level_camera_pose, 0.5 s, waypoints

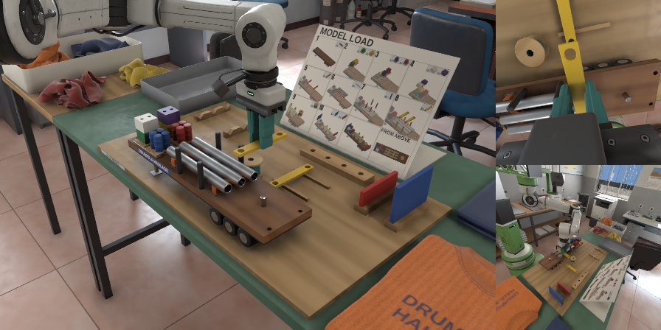R 19 448 853, 1 100 0, 65 0 -76, 21. Base. Camera 606, -1 51 86, 100 2 0
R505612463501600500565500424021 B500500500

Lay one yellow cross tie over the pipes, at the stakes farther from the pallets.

R485610459500600500565500424000
